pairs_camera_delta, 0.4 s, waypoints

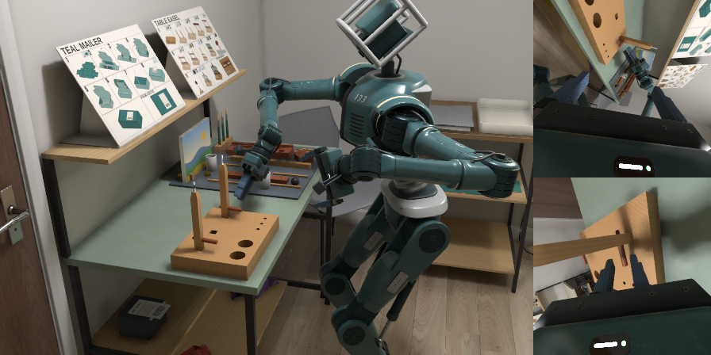R -80 54 1721, -44 88 -17, 24 30 92, 28. L 112 10 1401, -49 19 85, -30 -95 4, 110. Base. Camera 835, -3 -92 -39

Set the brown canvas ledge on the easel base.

R: position x=+11 y=-16 z=+24 rotation rx=+5.9 ry=-8.2 rz=-0.1 grip=+38 | L: rotation rx=+0.0 ry=+0.0 rz=+0.1 | base forward=+0 left=+0 turn_left=+0.0
